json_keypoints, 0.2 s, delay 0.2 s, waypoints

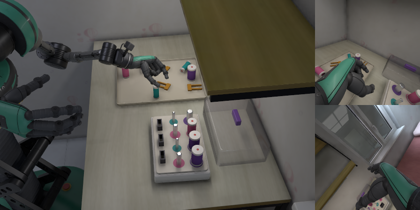R 466 -157 506, 51 84 -16, 84 -53 -10, 96, tips 15 -12 123, 21 106 124, 4 106 125, -13 107 122, -28 104 102. L 537 329 148, 69 -25 -68, -35 -94 0, 25, tips 15 -19 124, 15 -74 125, 7 -44 74, -10 -40 66, -22 -40 59. Base. Camera 790 -550 946, -21 67 -71, 96 27 -3
{"right": {"points": [404.3, -258.6, 525.6, 416.9, -126.6, 512.2, 514.6, -188.1, 500.6], "thumb": [14.9, -12.0, 123.1], "index": [21.1, 105.6, 124.2], "middle": [3.9, 106.3, 125.3], "ring": [-12.6, 106.7, 121.6], "little": [-28.1, 104.4, 102.2]}, "left": {"points": [454.7, 359.7, 230.1, 529.3, 308.4, 148.3, 544.8, 350.4, 148.3], "thumb": [14.9, -19.2, 124.3], "index": [15.1, -74.2, 125.5], "middle": [6.7, -43.9, 74.3], "ring": [-9.8, -40.1, 65.7], "little": [-21.5, -39.6, 59.2]}, "base": [0.0, 0.0, 0.000]}

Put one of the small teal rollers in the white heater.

{"right": {"points": [404.3, -259.1, 525.5, 417.1, -127.1, 512.1, 514.7, -188.7, 500.5]}, "left": {"points": [403.8, 407.9, 188.5, 482.1, 356.4, 110.3, 497.0, 397.9, 110.4], "thumb": [14.8, -19.4, 124.3], "index": [15.3, -73.4, 125.5], "middle": [6.7, -43.8, 73.8], "ring": [-9.8, -40.1, 65.8], "little": [-21.5, -39.6, 59.1]}, "base": [-0.1, -0.5, 0.000]}
